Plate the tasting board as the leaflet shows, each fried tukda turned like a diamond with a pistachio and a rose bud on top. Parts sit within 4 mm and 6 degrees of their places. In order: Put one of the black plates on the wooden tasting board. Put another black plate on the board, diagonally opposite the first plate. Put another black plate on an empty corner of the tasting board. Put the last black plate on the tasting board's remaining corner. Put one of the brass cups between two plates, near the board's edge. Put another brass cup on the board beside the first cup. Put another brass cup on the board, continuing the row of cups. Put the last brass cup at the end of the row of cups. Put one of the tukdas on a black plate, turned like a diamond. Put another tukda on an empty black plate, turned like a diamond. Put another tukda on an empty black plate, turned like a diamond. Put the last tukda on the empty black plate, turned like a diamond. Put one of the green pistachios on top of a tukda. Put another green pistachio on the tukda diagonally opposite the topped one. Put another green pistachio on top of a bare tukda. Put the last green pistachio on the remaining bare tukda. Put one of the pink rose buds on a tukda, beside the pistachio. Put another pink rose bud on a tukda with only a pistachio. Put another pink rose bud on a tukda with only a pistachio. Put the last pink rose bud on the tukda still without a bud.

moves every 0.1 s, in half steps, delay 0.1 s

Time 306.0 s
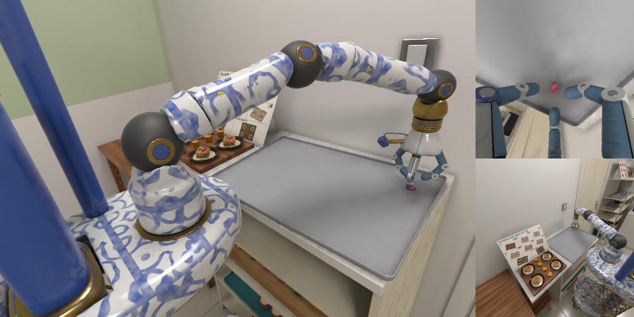C527 R609607399500600500569500573036t500469634i521512632m480512633e530523394

R499506498t500505499
R499504498t500505500
R500504500500502500500t500497501i497498499m503498499
R501506502t500503500i500499500m499500500
Ri501500500m499500500
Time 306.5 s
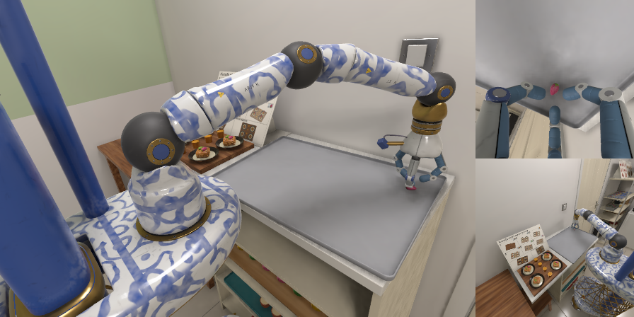C527 R609609399500600500569500572029t500474633i518510632m482510632e530523394

R499502498
Ri501501500
R500500500
hold
R500502500
R502510499
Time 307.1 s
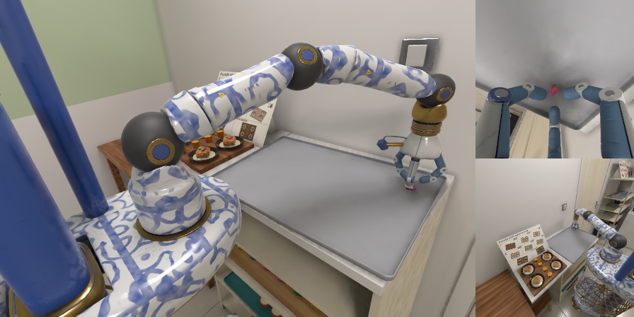C527 R609609399500600500569500572028t500478633i519511632m481511633e530524394

R502520499
R502524499
R500520500500502500500
R500514500
R500510500
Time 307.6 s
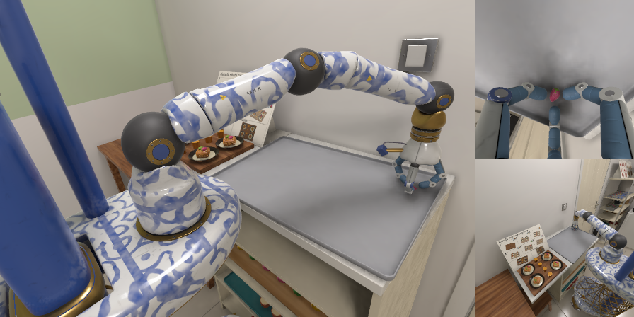C527 R609614398500600500570500572028t500478633i519511632m481511633e531527394

hold
hold
hold
Rt500505500i496498500m504498500
hold
Rt500505500i496498500m504498500
